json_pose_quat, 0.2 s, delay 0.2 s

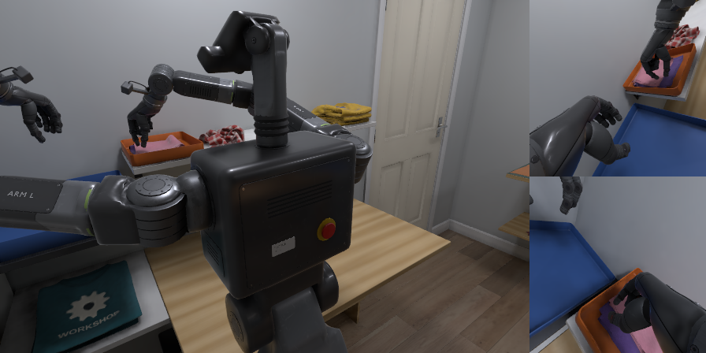R 526 165 1282, -1 11 -99, 91 42 4, 5, tips 15 32 125, 16 61 125, 6 44 74, -10 40 67, -22 39 60. L 498 391 1352, 17 -12 -98, -80 56 -21, 42, tips 15 -18 124, 21 -75 126, 4 -76 125, -13 -77 121, -28 -78 110. Base. Camera -473 296 1493, 81 -47 -35, -52 -85 -5
{"right": {"position": [0.526, 0.165, 1.282], "rotation": [0.034, -0.535, -0.843, -0.046], "gripper": 0.005, "thumb": [0.015, 0.032, 0.125], "index": [0.016, 0.061, 0.125], "middle": [0.006, 0.044, 0.074], "ring": [-0.010, 0.040, 0.067], "little": [-0.022, 0.039, 0.060]}, "left": {"position": [0.498, 0.391, 1.352], "rotation": [0.049, -0.459, 0.883, -0.092], "gripper": 0.042, "thumb": [0.015, -0.018, 0.124], "index": [0.021, -0.075, 0.126], "middle": [0.004, -0.076, 0.125], "ring": [-0.013, -0.077, 0.121], "little": [-0.028, -0.078, 0.110]}, "base": [0.000, 0.000, 0.000]}

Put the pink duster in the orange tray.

{"right": {"position": [0.525, 0.167, 1.273], "rotation": [0.033, -0.530, -0.846, -0.045], "index": [0.015, 0.061, 0.126], "middle": [0.007, 0.044, 0.074], "little": [-0.021, 0.039, 0.059]}, "left": {"rotation": [0.050, -0.459, 0.883, -0.091], "gripper": 0.043}}
